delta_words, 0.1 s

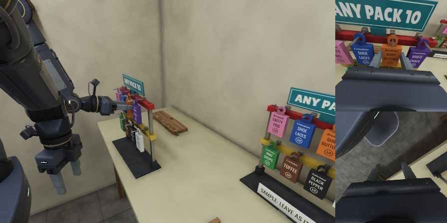R -285 362 382, -1 100 0, 10 0 99, 60. L -185 269 733, 82 26 51, 53 -1 -85, 50. Base. Camera 559, -1 38 92, 100 2 0

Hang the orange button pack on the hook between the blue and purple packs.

R right 0 L away 1 open 15 B500500500
